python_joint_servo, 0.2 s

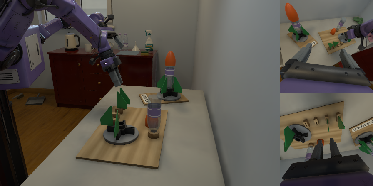R joints 143 24 37 114 -58 -63 109, 512 -157 174, 34 -15 -93, 38 92 -1, 25. L joints 125 59 68 118 103 43 -10, 516 82 309, 41 -68 -61, -81 -58 10, 94. Torso joints 744. Base. Camera 437 -1103 486, 17 92 -36, 98 -18 0
right.servo_j([2.488, 0.411, 0.643, 1.990, -1.016, -1.094, 1.896])
right.gripper.move(0.025)
left.servo_j([2.180, 1.037, 1.186, 2.060, 1.794, 0.755, -0.179])
left.gripper.move(0.094)
torso.move(0.744)
base.move(0.000, 0.000, 0.000)

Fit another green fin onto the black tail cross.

right.servo_j([2.454, 0.341, 0.635, 1.985, -1.090, -1.034, 1.969])
